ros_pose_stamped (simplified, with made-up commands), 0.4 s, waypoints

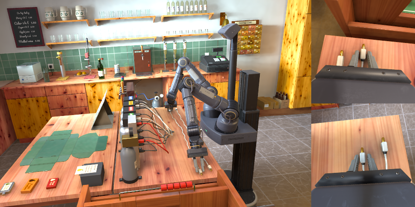R 363 -476 18, 0 -57 -82, -100 -1 0, 25. L 354 492 17, -1 58 -82, 100 2 0, 25. Base. Camera 684 1579 823, -9 -94 -33, -99 11 -5
right_pose: {position: {x: 0.3630, y: -0.4762, z: 0.0185}, orientation: {x: 0.676, y: -0.672, z: 0.214, w: 0.212}}
right_gripper: {position: 0.0252}
left_pose: {position: {x: 0.3537, y: 0.4924, z: 0.0171}, orientation: {x: -0.669, y: -0.680, z: -0.212, w: 0.215}}
left_gripper: {position: 0.0252}
base: {forward: 0.0000, left: 0.0000, turn_left: 0.000}

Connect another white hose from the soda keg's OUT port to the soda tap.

right_pose: {position: {x: 0.3637, y: -0.4755, z: 0.0178}, orientation: {x: 0.676, y: -0.672, z: 0.214, w: 0.212}}
right_gripper: {position: 0.0002}
left_pose: {position: {x: 0.3538, y: 0.4928, z: 0.0176}, orientation: {x: -0.669, y: -0.680, z: -0.211, w: 0.215}}
left_gripper: {position: 0.0002}
base: {forward: 0.0001, left: 0.0000, turn_left: 0.000}
